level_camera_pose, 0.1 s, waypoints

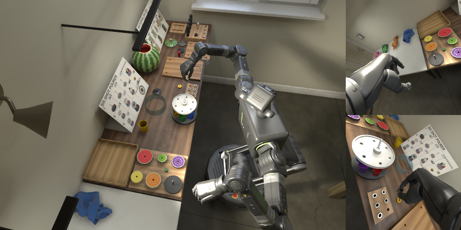R 61 1147 1061, 0 100 0, -87 0 -49, 4, tips 15 32 124, 18 58 126, 7 44 64, -10 41 57, -22 41 52. L 101 994 262, 0 100 0, 99 0 12, 33, tips 15 -13 125, 15 -80 126, 6 -43 74, -10 -41 66, -22 -39 59. Base. Camera 1314, -2 83 55, 100 3 0
R515787515500600500413500451004t500500500i500500500m500500500r500500500l500500500 L525749315500600500599500512033t500500500i500500500m500500500r500500500l500500500 B500500500

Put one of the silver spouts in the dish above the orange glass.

R506779494500600500420500440000t506520493i501478491m500500499r500501499l500501499 L525749315500600500599500513034i500501500r500500499 B500499500
